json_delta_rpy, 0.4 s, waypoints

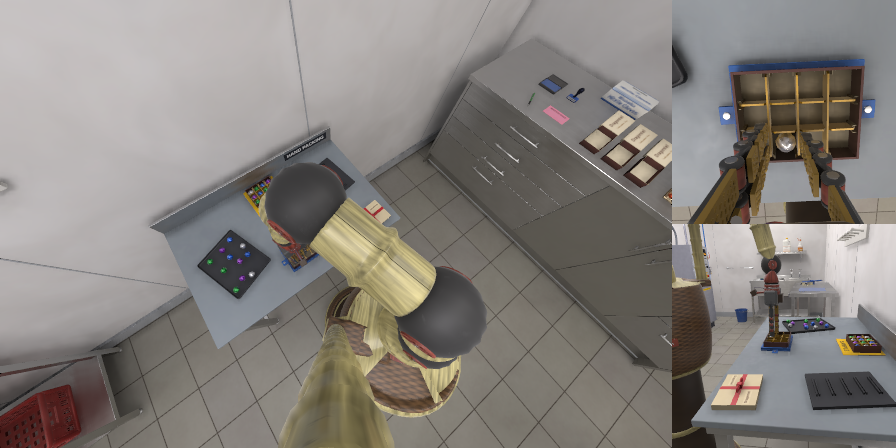R 210 415 59, 0 -1 -100, 76 -65 1, 34. Base. Camera 29 212 999, 35 8 -93, 24 -97 0

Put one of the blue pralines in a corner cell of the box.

{"arm": {"position": {"x": -35.0, "y": 151.4, "z": 10.0}}, "base": {"forward": 0.1, "left": 0.0, "turn_left": 0.0}}
